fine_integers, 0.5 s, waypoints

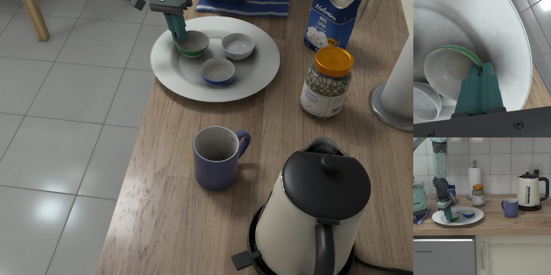R 144 -290 50, 23 8 -97, -91 -33 -25, 5. Camera 864 -761 717, -49 38 -79, 61 79 0
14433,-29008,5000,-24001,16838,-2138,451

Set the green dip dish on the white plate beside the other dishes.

14415,-29009,4207,-23993,16863,-2092,0
